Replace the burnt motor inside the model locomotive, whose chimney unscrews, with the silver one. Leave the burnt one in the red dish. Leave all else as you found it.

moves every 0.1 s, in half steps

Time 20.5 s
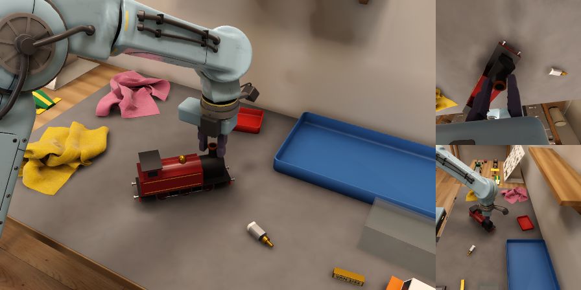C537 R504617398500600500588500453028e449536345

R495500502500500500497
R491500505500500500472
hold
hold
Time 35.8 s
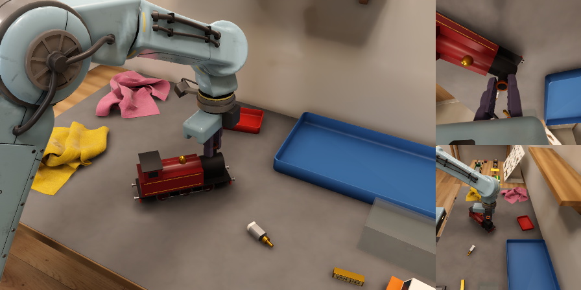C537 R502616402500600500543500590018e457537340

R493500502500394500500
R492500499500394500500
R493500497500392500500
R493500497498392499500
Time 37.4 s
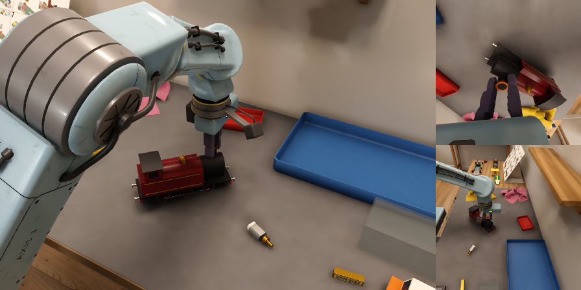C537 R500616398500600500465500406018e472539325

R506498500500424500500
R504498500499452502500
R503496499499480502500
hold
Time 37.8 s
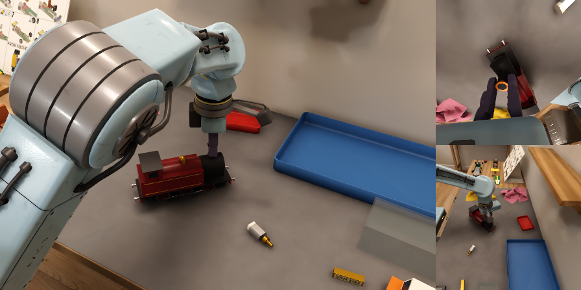C537 R501615398500600500503500400018e475541324

hold
hold
R500494500
R501486498
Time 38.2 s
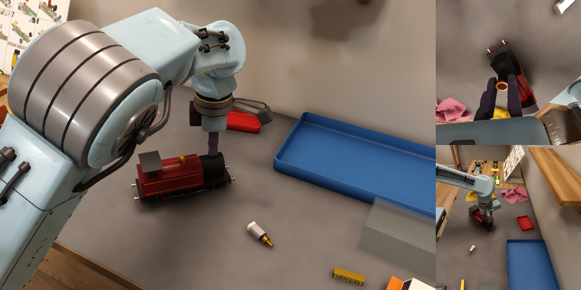C537 R501614398500600500503500400018e475540324

R511480494500502500500
R525480486500506500500
R549498474500510500500
R567520462500514500500
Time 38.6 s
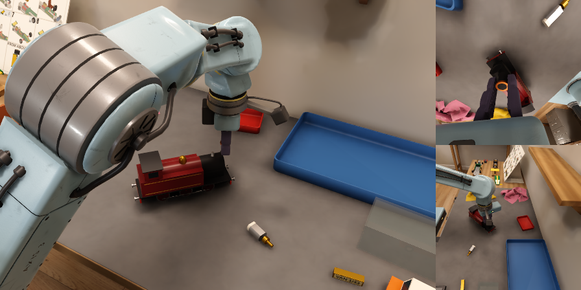C537 R507612394500600500499500400018e475540322

R571544462500514500500
R563562465501514498500
R540574479501508498500
R520580488500504500500e537530500
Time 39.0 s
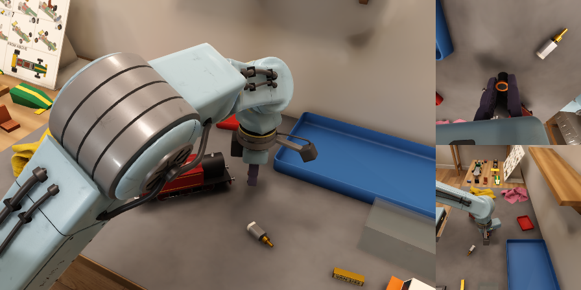C537 R520627387500600500490500401018e483545320

R503564497e530524501
R500542500
R500520500
hold
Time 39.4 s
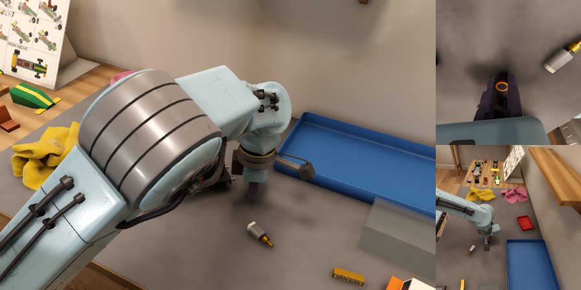C537 R521635387500600500489500401018e488549320

hold
hold
hold
R499504502
R499508502
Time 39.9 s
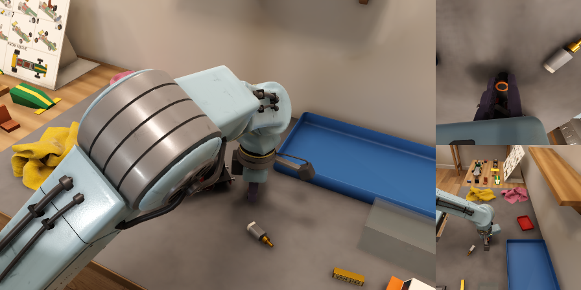C537 R521635387500600500489500401018e488550320

R500510500
R500508500
R500508500
R500500500
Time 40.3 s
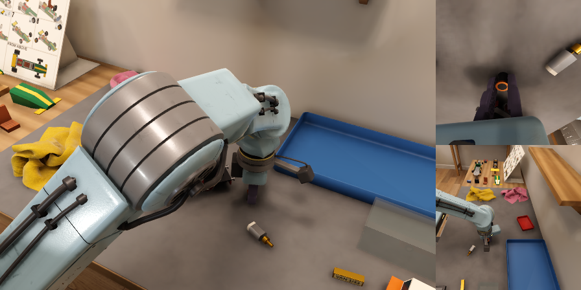C537 R521636387500600500489500401018e488550321

hold
hold
hold
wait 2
R500500500500500500510
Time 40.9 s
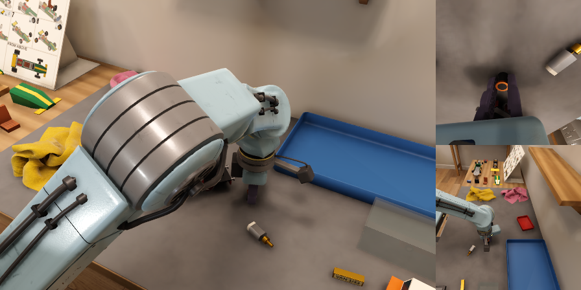C537 R521636387500600500489500401018e488550321

hold
hold
hold
hold
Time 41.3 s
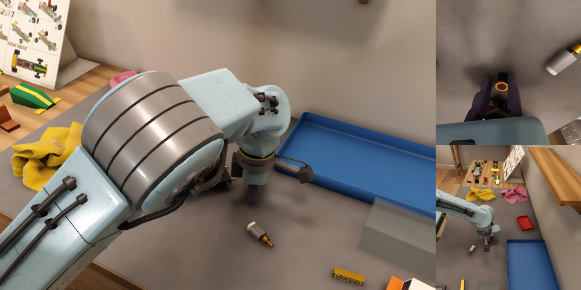C537 R521636387500600500489500401029e488550321

R499500497
R498498493
hold
hold
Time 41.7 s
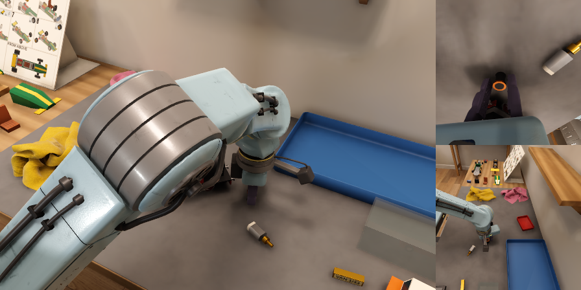C537 R520636386500600500489500401029e488549320

hold
R498478499
R496450500501498498505
R487426501501494492500
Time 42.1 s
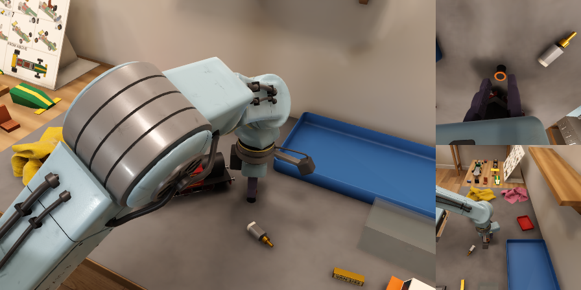C537 R520631386500600500490500401030e485547319

R473420502503490488516
R453430505504484480500
R439448508503478471518
R432466510502476467500
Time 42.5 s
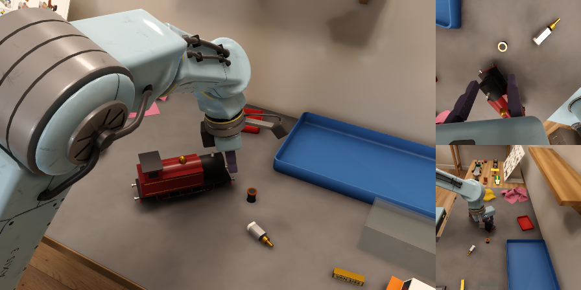C537 R509615388519598504505503400057e471536316

R435478507502476467515
R437484507502478468500
R443488508500480472506
R462500504498486482500
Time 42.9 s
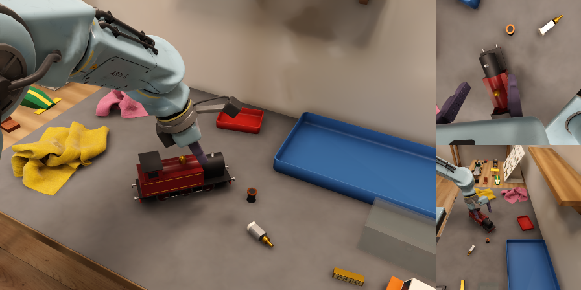C537 R496612389539592510521501402070e453527315

R478510502498492488500
R490510503
R496504500
hold
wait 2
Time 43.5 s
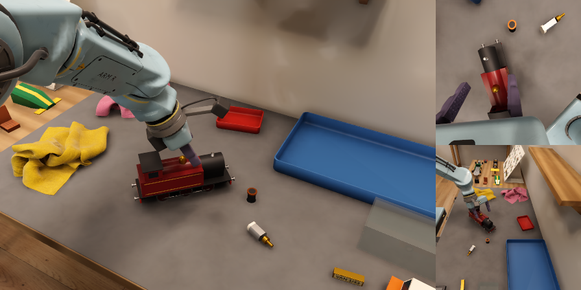C537 R494614389542590510523500403070e451527316

R503520499500492500500
R504542500500486500500
R503550499e530514510
R499544502500496500493
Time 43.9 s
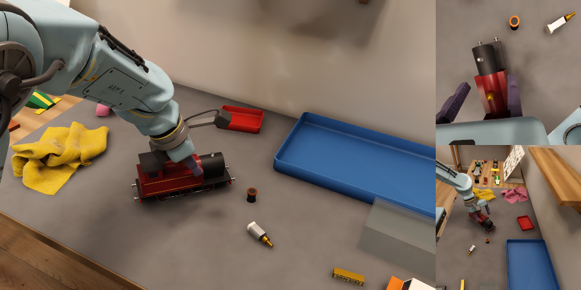C537 R494621389541590512529500404070e455528318

R497530507
R497514512
R499504508
hold
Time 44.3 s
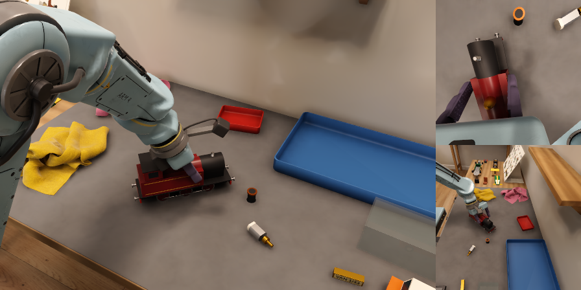C537 R494625391541590513530500405063e458530320

hold
R500500500500500500460
R500500500500500500460
R500500500500500500460
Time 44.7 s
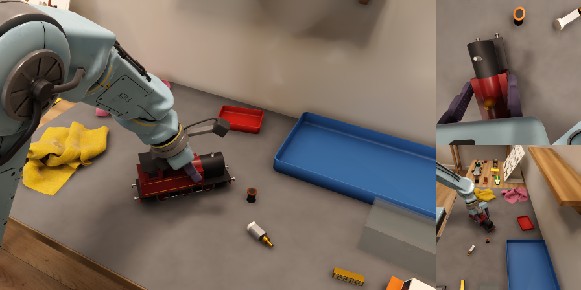C537 R494625391541590513530500405055e458530320

R500500500500500500460
R500500500500500500490
R500500500500500500490
R500500500500500500490
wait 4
R500484500
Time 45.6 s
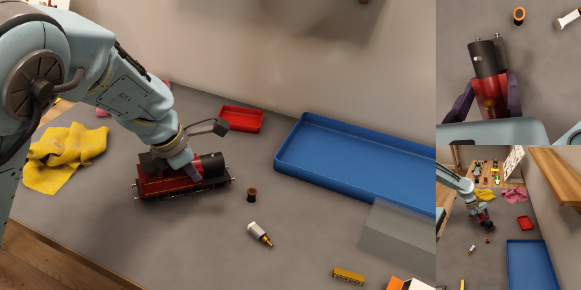C537 R494625391541590513530500405054e458530320

R500466500
R498450499
R498442499
R500440500
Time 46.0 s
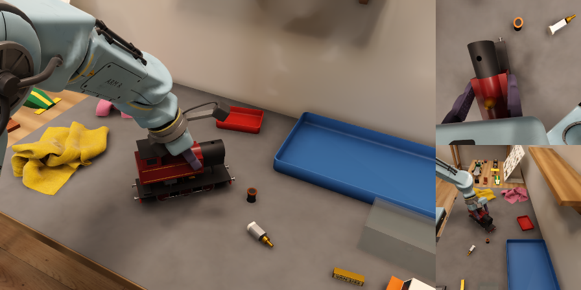C537 R494615391541590513530500405054e453527316

R501448503
R497468523
R492488546
R489506575
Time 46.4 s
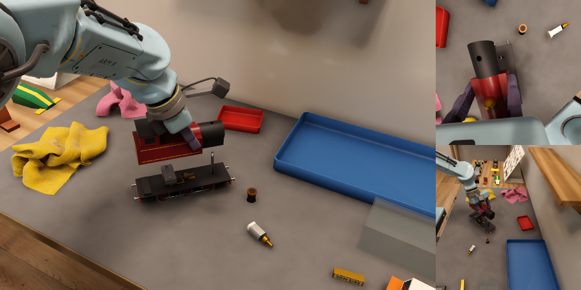C537 R493608396541590513530500405054e452527318

R487520594502500501500
R486540595
R486556585
R491574561503500499500e539546565
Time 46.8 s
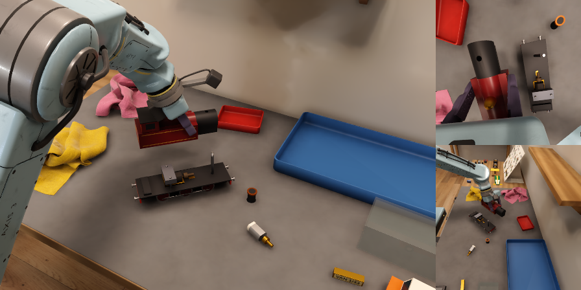C537 R490616415541590513529500404054e461536334

R495580535
R497568512
R499546502
R501522498
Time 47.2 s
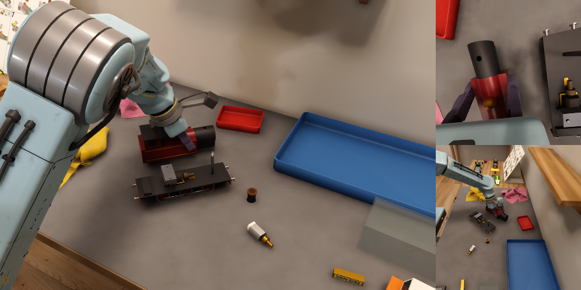C537 R489629420541590513529501404054e466543342

hold
R498500499
hold
R500500500
R500502500
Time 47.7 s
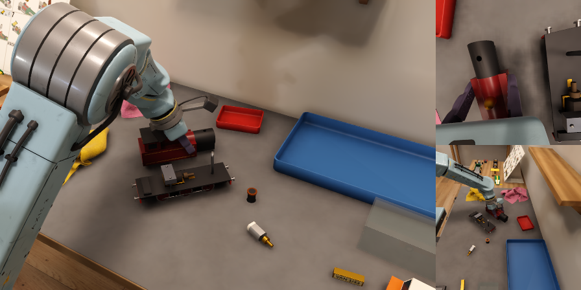C537 R489631420541590514529501404054e467543342

R500506500498500499500
R500510500
R500510500498500499500
R498508499
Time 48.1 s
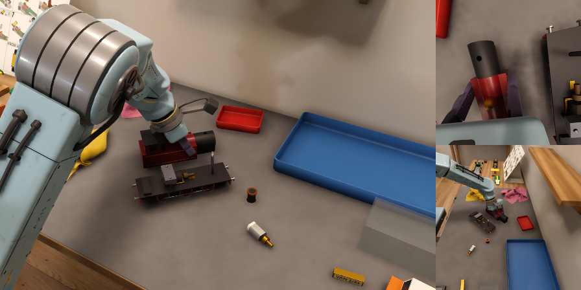C537 R489633420541590513529500404055e467544343

R500498500500500500500
hold
hold
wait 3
R500500500500500500514
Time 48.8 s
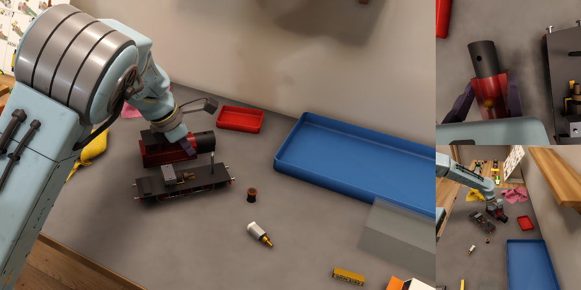C537 R489633420542590513529500404054e467544343

hold
hold
hold
R499500497
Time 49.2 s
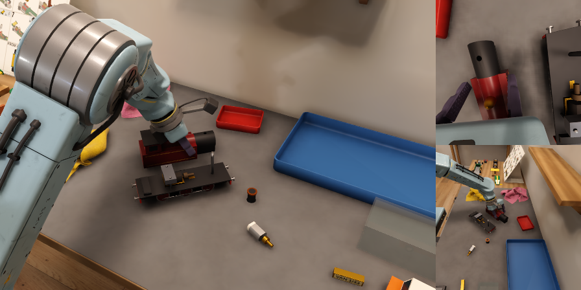C537 R489633420542590513529500404069e467544343

R501500492
R503498488
hold
hold
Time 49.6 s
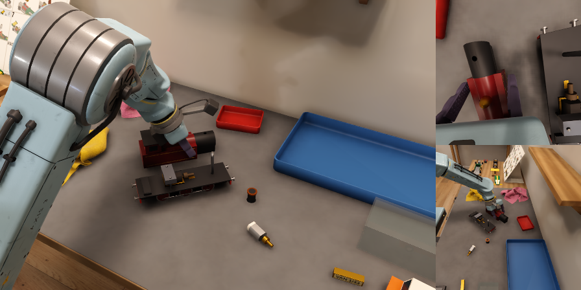C537 R490633418542590513529500404069e467543342

hold
R501474498
R499446491500500500497
R493428469
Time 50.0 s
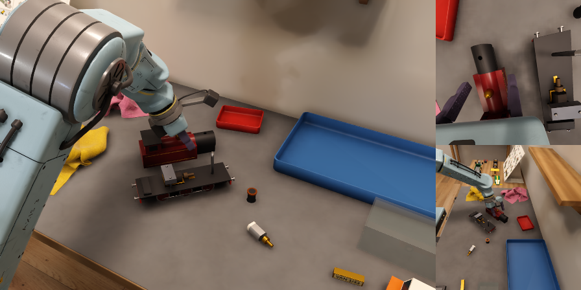C537 R489625416542590513530500404066e465540339

R487424445499500502493
R480440419
R476464402500500500495
R476482402
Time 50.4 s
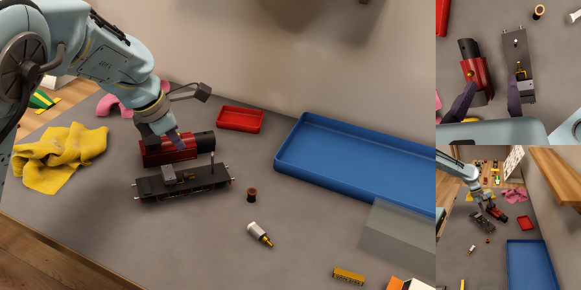C537 R485614398541590513530500405056e453529323

R477490407e436466434
R486510438497500501500
R494526467
R497522490499500502500
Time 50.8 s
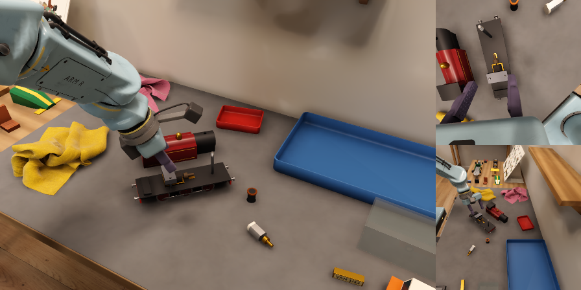C537 R482616387541590512530499405056e445524314

hold
hold
hold
hold
R500526500
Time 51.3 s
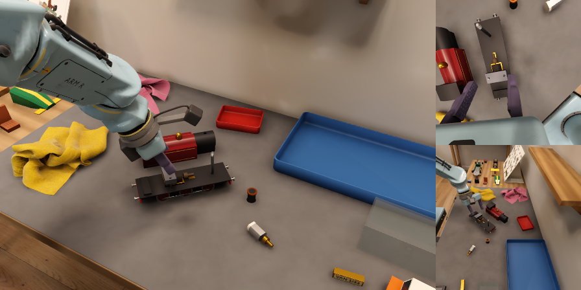C537 R482617387541590513530500405056e445525314

R499548502500500500495
R500544506
R497528507
R498514506
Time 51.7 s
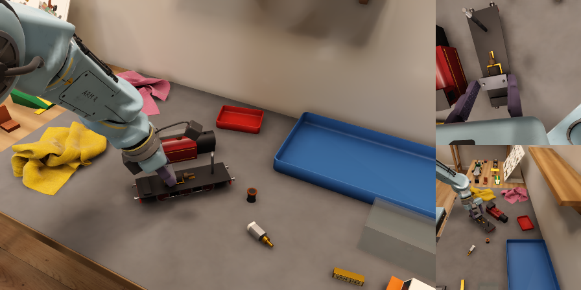C537 R482626388541590512530500405051e450527319

hold
hold
R500498500500500500460
R500500500500500500460
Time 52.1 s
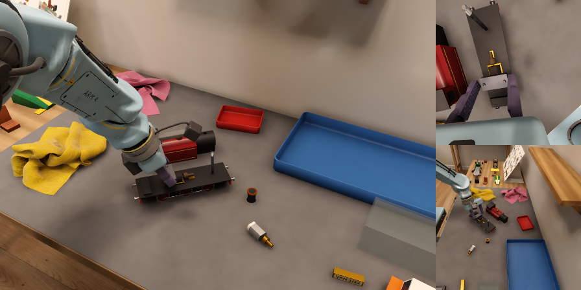C537 R482626388541590512530500405047e451527319

R500500500500500500460
R500500500500500500460
R500500500500500500490
R500500500500500500490
R500500500500500500490
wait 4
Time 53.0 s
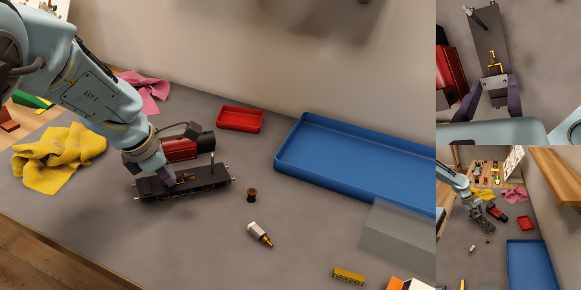C537 R482626388541590512530500405044e451527319

R500480500
R496464499
R480468492
R457482483
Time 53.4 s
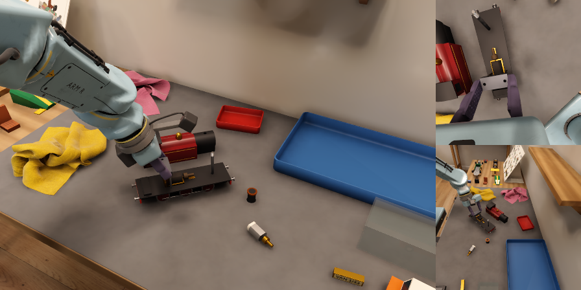C537 R480620387541590513530500405044e446525316

R429502472
R411522465501500503500
R420548468
R442566477
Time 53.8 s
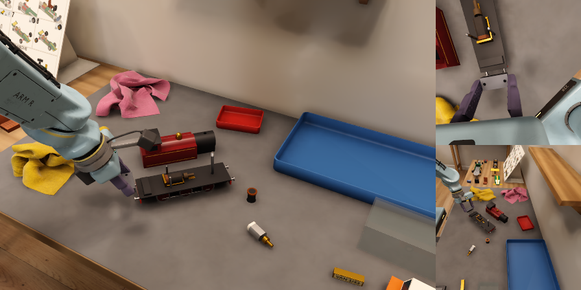C537 R462627380540591513530500405044e436523314

R467566487
R487548495
R496526499
R500508500
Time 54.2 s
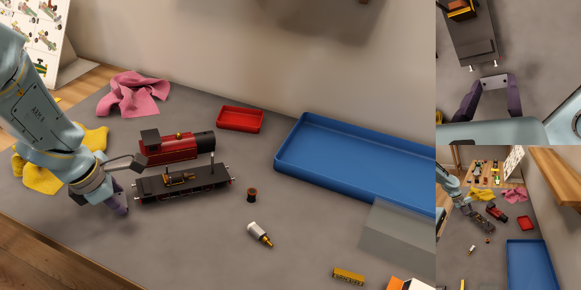C537 R459636379540591513530500405044e442525321

hold
hold
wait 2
R500502500
R500504500
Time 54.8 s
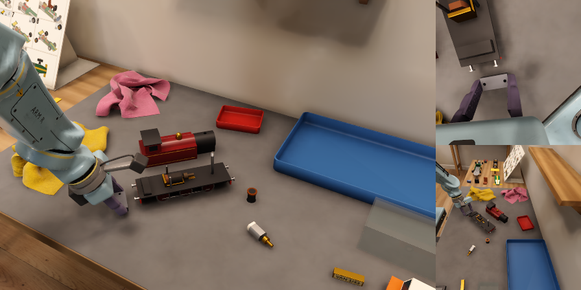C537 R459636379540591513530500405044e442525321

R500508500
R500508500498500499500
R500508500
R500508500498500499500
